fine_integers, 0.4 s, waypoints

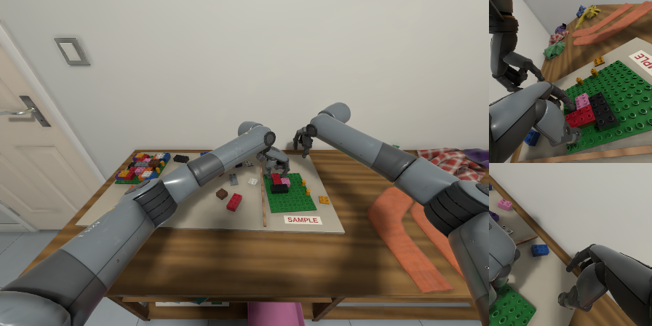R 760 -206 101, 0 1 -100, 97 25 0, 27, tips 17 17 124, 26 76 125, 6 43 75, -13 40 66. L 662 -98 47, -1 -1 -100, -32 95 0, 21, tips 16 -20 124, 26 -71 125, 6 -44 74, -13 -41 65. Base. Head 3 38. Camera 137 4 506, 79 4 -61, 5 -100 0
75993,-20649,10103,-19252,-24805,-99,2668,1690,1656,12362,2620,7610,12463,560,4338,7515,-1310,4013,6646,66181,-9750,4651,5079,-30904,58,2063,1638,-2046,12372,2576,-7149,12453,560,-4368,7355,-1320,-4088,6503,0,0,0,496,6560

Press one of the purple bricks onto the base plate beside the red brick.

75949,-18956,10042,-19252,-24810,-96,2678,1697,1680,12363,2632,7560,12462,560,4340,7483,-1322,4001,6616,67188,-5991,7335,6737,-30602,54,2686,1638,-1646,12372,2576,-7649,12553,560,-4392,7399,-1338,-4093,6573,0,0,-1,491,6560
